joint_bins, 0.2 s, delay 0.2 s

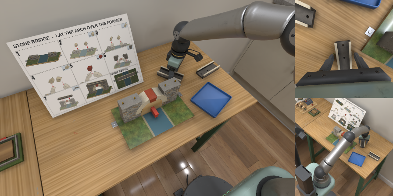R joints 8 45 13 81 -11 55 -27, 649 0 29, 0 0 -100, -56 83 0, 66. Torso joints 459. Camera 247 386 598, 48 -29 -82, -48 -88 3

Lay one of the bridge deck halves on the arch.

128 129 128 128 128 127 128 152 128
